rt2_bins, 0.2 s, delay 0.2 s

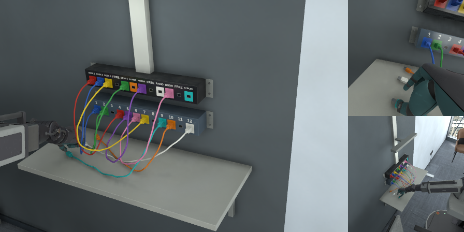R 676 208 44, 21 42 -89, 97 -23 12, 9, tips 15 27 122, 15 68 123, 6 36 87, -8 31 79, -18 32 70. Base. Camera -254 -810 820, 76 45 -46, 49 -87 -5

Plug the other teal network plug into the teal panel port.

0 126 127 123 140 134 124 229 128 128 128 128 128 128 128 128 128 128 128 128 128 128 128 128 128 128
